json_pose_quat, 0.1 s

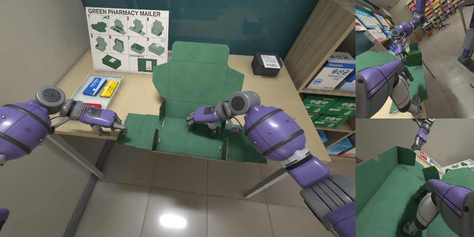R 498 -42 17, 6 0 -100, 22 98 1, 70, tips 16 1 124, 20 84 124, 4 87 125, -12 89 122. L 420 274 46, 3 -20 -98, -14 97 -20, 26, tips 16 -19 107, 16 -78 113, 6 -43 73, -10 -40 65. Base. Head 7 53. Camera 141 9 546, 60 7 -79, 12 -99 0
{"right": {"position": [0.498, -0.042, 0.017], "rotation": [0.032, 0.109, 0.994, 0.001], "gripper": 0.070, "thumb": [0.016, 0.001, 0.124], "index": [0.020, 0.084, 0.124], "middle": [0.004, 0.087, 0.125], "ring": [-0.012, 0.089, 0.122]}, "left": {"position": [0.420, 0.274, 0.046], "rotation": [0.009, -0.071, 0.992, -0.100], "gripper": 0.026, "thumb": [0.016, -0.019, 0.107], "index": [0.016, -0.078, 0.113], "middle": [0.006, -0.043, 0.073], "ring": [-0.010, -0.040, 0.065]}, "base": [0.000, 0.000, 0.000], "head": [0.120, 0.919]}

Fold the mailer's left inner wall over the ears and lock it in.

{"right": {"position": [0.495, -0.043, 0.003], "rotation": [0.028, 0.106, 0.994, -0.001], "gripper": 0.066, "thumb": [0.015, 0.007, 0.124], "index": [0.021, 0.087, 0.125], "middle": [0.004, 0.088, 0.125]}, "left": {"position": [0.421, 0.275, 0.032], "rotation": [0.009, -0.071, 0.991, -0.110], "gripper": 0.027, "thumb": [0.016, -0.017, 0.106], "index": [0.016, -0.076, 0.107], "middle": [0.006, -0.043, 0.075], "ring": [-0.010, -0.040, 0.066]}}
